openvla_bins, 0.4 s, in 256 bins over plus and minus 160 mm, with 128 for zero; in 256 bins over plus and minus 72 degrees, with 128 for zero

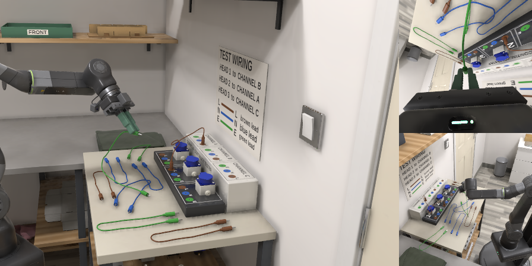R -212 -12 1365, 55 83 -13, 42 -14 90, 11. Base. Camera 636, 4 -95 -31

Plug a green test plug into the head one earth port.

130 130 159 140 132 129 0 128 128 128
